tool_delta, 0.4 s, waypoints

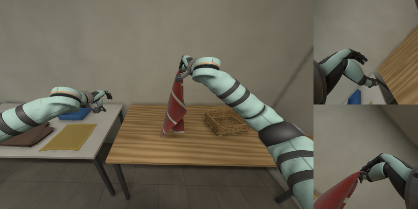R 122 123 539, -8 64 76, -7 -77 64, 0, tips 14 32 105, 19 43 106, 3 36 104. L -249 271 456, 7 88 46, -13 47 -87, 60, tips 12 -3 104, 18 -76 105, 3 -75 105. Base. Head 0 30. Camera 733, 0 52 86, 100 0 0

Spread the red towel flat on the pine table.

R504500498500500500500t504537477i494473484m502492494 L497502499500500500501t500500500i500500500m500500500 E500501
